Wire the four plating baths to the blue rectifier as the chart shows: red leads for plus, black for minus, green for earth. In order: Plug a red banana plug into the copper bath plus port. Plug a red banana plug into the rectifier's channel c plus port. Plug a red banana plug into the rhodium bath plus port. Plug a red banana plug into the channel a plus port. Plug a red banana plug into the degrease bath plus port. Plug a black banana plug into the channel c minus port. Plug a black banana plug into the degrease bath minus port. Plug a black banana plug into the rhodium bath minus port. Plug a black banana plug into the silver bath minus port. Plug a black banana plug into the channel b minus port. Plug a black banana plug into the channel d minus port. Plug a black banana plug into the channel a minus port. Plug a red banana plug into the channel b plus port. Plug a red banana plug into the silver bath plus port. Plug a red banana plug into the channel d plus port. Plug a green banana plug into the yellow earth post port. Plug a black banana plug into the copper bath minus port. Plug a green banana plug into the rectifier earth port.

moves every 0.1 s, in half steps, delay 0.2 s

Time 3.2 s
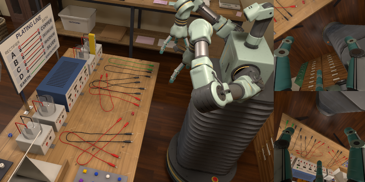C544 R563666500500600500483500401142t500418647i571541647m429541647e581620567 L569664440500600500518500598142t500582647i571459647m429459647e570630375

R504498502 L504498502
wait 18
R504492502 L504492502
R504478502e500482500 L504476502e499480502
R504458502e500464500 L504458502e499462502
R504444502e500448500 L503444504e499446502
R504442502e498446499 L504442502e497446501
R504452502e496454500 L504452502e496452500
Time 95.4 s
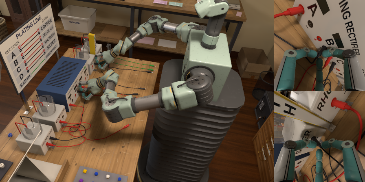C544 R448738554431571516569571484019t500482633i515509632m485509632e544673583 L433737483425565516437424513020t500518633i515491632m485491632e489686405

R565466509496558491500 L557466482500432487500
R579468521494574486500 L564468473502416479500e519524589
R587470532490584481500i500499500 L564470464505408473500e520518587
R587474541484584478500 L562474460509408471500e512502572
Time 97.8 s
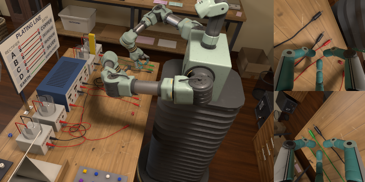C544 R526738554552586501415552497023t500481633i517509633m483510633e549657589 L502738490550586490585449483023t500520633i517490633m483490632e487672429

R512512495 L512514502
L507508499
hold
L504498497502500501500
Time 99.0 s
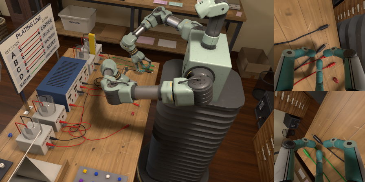C544 R531744552558581489420559515023t500481633i517509633m483510633e550661590 L507743493559581504581441505023t500520633i517490633m483490632e488679424

R511510497t500505500i495498500 L511510497t500495500i496503500m504502500
Rt500504500i495497500m505498500 Lt500496500i496503500m504502500
R506504497t500504500i495498500m505499500 L505504498t500496500i496502500m504502501
R506506497t500505500i495498500m505499500 L504504497t500496500i495502500m504502501
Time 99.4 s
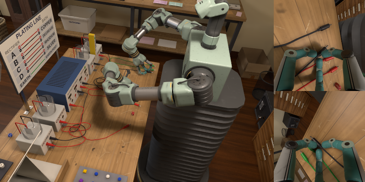C544 R534747551558581490420558514015t500485633i514508633m486507633e551663590 L510747493559581504581441505015t500515633i514492633m486492632e489682424

Rt500499500i495498500m505499500 Lt500501500i495502500m504502500
Rt500499500i497498500m501501500 L502506496500502500500t500499499i498501499m502501499
R505508498t500503498i496498497m505499497 L504508497t500496497i494503495m506502496
Rt500505497i495497495m506499496 L504506497t500495498
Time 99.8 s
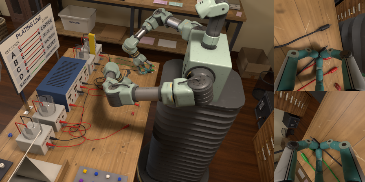C544 R534748551557581490420558514007t500488633i509505634m489505633e551664590 L510747493559581504581441505007t500512633i511494634m490495633e489682424

Rt500505498
R506506497i495498496 Li495502497
hold
hold
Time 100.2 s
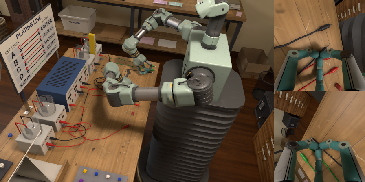C544 R534748551557581490420558514006t500488631i508504633m489504633e551664590 L510748493559581504581441505006t500511631i510495632m490496632e489682424

hold
R506496497499498497500 L503496495499502502500
R504486497500494500500 L501486494499506502500
R498474495501484503500 L497474489499520506500
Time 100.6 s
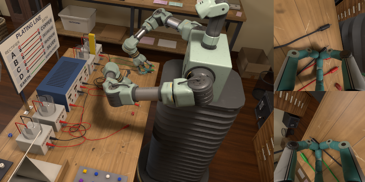C544 R534748551557581490420558514005t500490630i508504633m489504633e551664590 L510748493559581504581441505005t500510630i510495633m490496632e489682424

R493464496500470509500t500502500i494497496m508498496 L489462483501534512500i494503496m506502496
R483458498500456518500t500503499i493497495m508497495 L482456470503550520500t500498499i493503495m506503496
R477456506499444529500t500503498i492496494m508497494 L470454453506562528500t500497499i492503495m507503496
R467456516494434537500t500503498i491496494m509497494 L459456431510574537500t500497499i492503495m508503495
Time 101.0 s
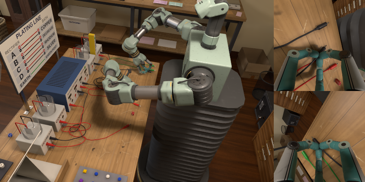C544 R533745551557582495418557508004t500491631i508504633m489504633e550662589 L509745492557582498582443498004t500509631i510496633m490495632e489679426

R463456528491426543500t500503498i490496493m510496493 L449458412516584542500t500497498i491503494m509504494
R456458540486420544500t500504498 L438460393521590542500t500496498i490504494e480470408
R453462547483416541500 L432462381523592537500i490504493m510504493
R446466551481412533500 L423466372524596528500
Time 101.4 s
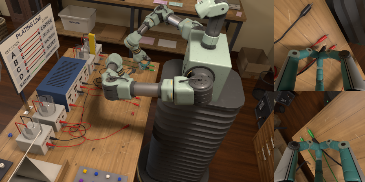C544 R528739554539591510412540477002t500492630i508503633m490503632e553658592 L502738482536592484583460462002t500507630i509496632m491496632e486670422

R439468552483408525500i490495493 L418470371521598520500t500496498
R432472543488404514500 L416474377513602509500e512518378
R427474532497402505500 L414478387503602504500e515520406
R420480510508402497500 L417482409491604500500
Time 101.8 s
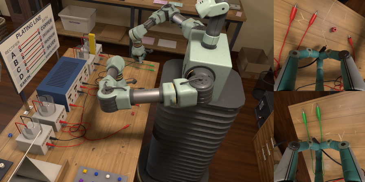C544 R520734561516598513424520438002t500493630i508503633m490503633e564658596 L491734465512598485561481423001t500507630i509496633m491496632e484668401

R417484486519404494500 L421486431480602499500
R411490458528406494500 L427490459472600501500
R409492437535408498500 L432494483465598507500
R405496414540410505500 L438498506461598514500e496522559
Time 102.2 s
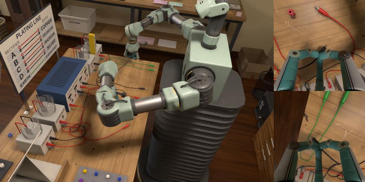C544 R505730566505598519474519405002t500493630i508503633m490503633e559659594 L475730446500598482501482402001t500507630i509496633m491496633e485670388

R404500398542412511500 L442500524462596521500e500534561
R405504385542412515500 L446504539464594526500e503538554
R404508377539414520500e409538412 L449508550468594531500e511552544
R402510377533414524500 L448512556473596533500e521574525
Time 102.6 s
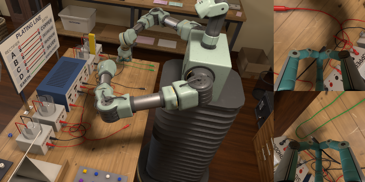C544 R491730557492593536518536409002t500493630i508503633m490503633e541661584 L464730445483593468457464417001t500507630i509496633m491496633e485672395

R403514379527414526500 L450516557481596533500e530588500
R406518390521416525500 L446518551486596531500e534584470
R409518403517416524500 L445520541492594528500e528558447
R418518428510424519500 L444520529497586523500
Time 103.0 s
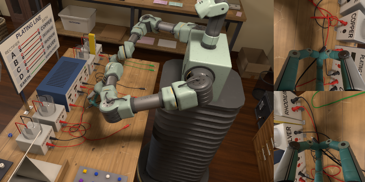C544 R471732536459581543555559441002t500493630i508503633m490503633e528668570 L452732455448581473428441463001t500506630i509496633m491496633e487682400

R428520451506432514500 L449518521500576518500
R442520472502448510500 L455518513502560513500
R454518489501464507500 L461516506503542508500
R466512500500480504500 L469512504503524504500
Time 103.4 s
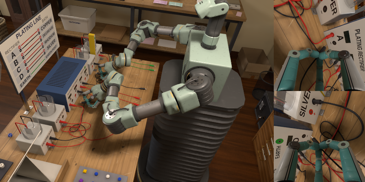C544 R456735522436572525567569474002t500493630i508503633m490503633e526674566 L443735461431573500427431502001t500506630i509496633m491496633e491688391

R475506505499490502500 L476506503
R484500505 L485500503
R489496503 L490498502502502501500
R495496502
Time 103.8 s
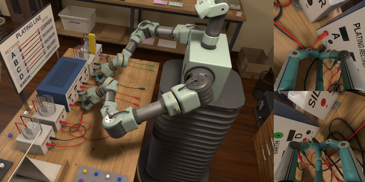C544 R449738520430570515569571486002t500493630i508503633m490503633e527675567 L436738463430570514431429515001t500506630i509496633m491496633e491687386

R497496501 L497496501
L498496499
hold
Ri489496493
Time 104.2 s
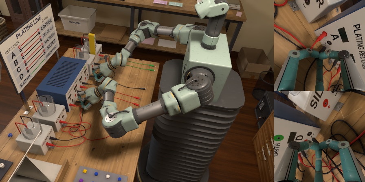C544 R447738520430570514569571486001t500493630i508503633m490503633e527675567 L435738463430570515432429515001t500506630i509496633m491496633e491687386

hold
Rm511496493
hold
R500498500501502503500 L501498498501502503500i490505493m510505493
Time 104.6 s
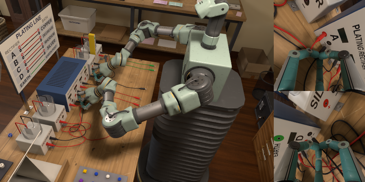C544 R447738521430570514569571486001t500493630i508503633m490503633e527674567 L435738463430570515432429515001t500506630i509496633m491496633e491686386

R498500499502506505500t500504498 L500500500503504508500
R496502498501506507500i489495492 L497500501503504511500
R496502498 L496500503
R493500501501502503500 L493498501
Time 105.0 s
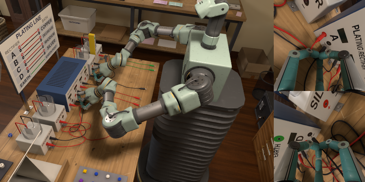C544 R446738521430569515568572485001t500493631i508503633m491503633e527675566 L434738463429569515433428515001t500506630i509496633m491496633e491687386

R490498502 L490496502499500502500
R485498503 L485496503
R482496504 L480494503
R479496505 L476494503
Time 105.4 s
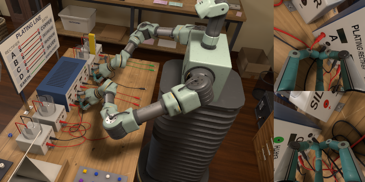C544 R445738521428568517566573484001t500493631i508503633m491503633e526676565 L433738463427566517435425514001t500506630i509496633m491496633e491688386

R476494508 L472494501
R470492509 L469494499
R470494509 L469496499
R470494509 L467496498
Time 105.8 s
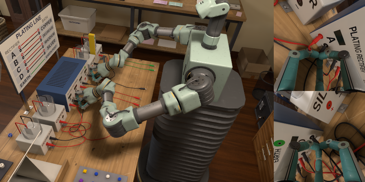C544 R442738521429568517566573484001t500493630i508504633m491504633e525676564 L431738465427566517435425515001t500506630i508495633m491496633e491687388

Rt500503498 L470496500
hold
hold
hold
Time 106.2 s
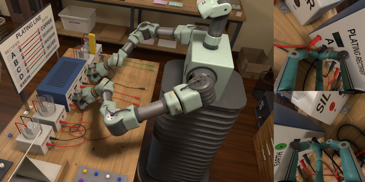C544 R441738522429568516566573484001t500494630i508505633m491505633e524675563 L429738465427567517435426515001t500504629i508493632m490494633e490686389

R496498503 L495498497
R507498499e501496503 L506498497
R510498498 L510498498
hold
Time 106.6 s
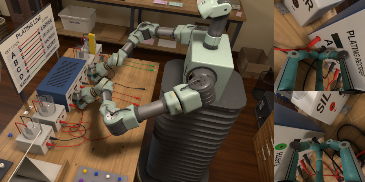C544 R441738522429568516566573484001t500494630i508505633m491505633e524675563 L428737465427567517435425515001t500505629i508493632m490494633e490686389

R505496498t500500499i493497495m507497495 L505496498t500501500i494504495m507503495
R503496499t500497501i499500497m502500497 L503496499t500504502i499501498m502500498
R505494498t500488503i508506499m493505499 L505494498t500513503i508496500m493495499
R510492498t500488503i509507500m492506500 L508492497t500513503i509495500m492494500
